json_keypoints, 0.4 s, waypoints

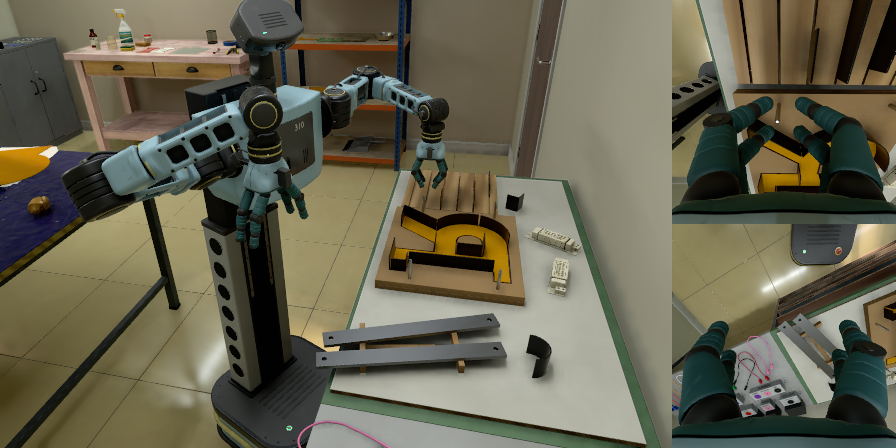R 337 -269 326, 0 0 -100, 0 100 0, 112, tips 19 -66 131, 19 66 131, -19 66 131, -19 -66 131. L 284 422 133, 0 0 -100, 91 42 0, 22, tips 19 19 131, 19 -19 131, -19 -19 131, -19 19 131. Base. Camera 957 -815 794, -56 66 -50, 77 63 -3
{"right": {"points": [336.9, -269.4, 445.9, 336.6, -335.3, 325.9, 336.6, -203.6, 325.8], "thumb": [18.6, -65.9, 131.1], "index": [18.6, 65.7, 131.2], "middle": [-18.6, 65.7, 131.2], "ring": [-18.6, -65.7, 131.2]}, "left": {"points": [283.8, 422.2, 252.8, 302.7, 431.1, 132.8, 264.9, 413.4, 132.8], "thumb": [18.5, 19.1, 130.9], "index": [18.6, -18.8, 130.9], "middle": [-18.6, -18.8, 131.2], "ring": [-18.6, 19.1, 131.1]}, "base": [0.0, 0.0, 0.000]}

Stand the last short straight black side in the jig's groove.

{"right": {"points": [336.9, -269.4, 445.8, 336.7, -335.2, 325.8, 336.7, -203.5, 325.8]}, "left": {"points": [296.1, 484.7, 220.2, 315.0, 493.6, 100.2, 277.1, 475.8, 100.2], "thumb": [18.5, 18.5, 130.8], "index": [18.6, -18.3, 130.9], "middle": [-18.6, -18.9, 131.2], "ring": [-18.6, 19.3, 131.1]}}
